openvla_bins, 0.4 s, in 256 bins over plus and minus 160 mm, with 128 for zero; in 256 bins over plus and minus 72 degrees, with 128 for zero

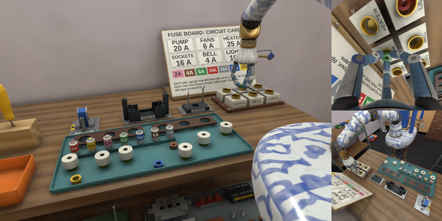R 324 -111 917, 3 91 42, -67 33 -66, 19, tips 0 -17 146, 16 8 146, -15 8 146. Base. Camera 371, -4 -90 -43

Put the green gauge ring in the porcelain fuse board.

128 128 128 128 128 128 44 128 123 129 134 131 129 123 131 129 128 128 128
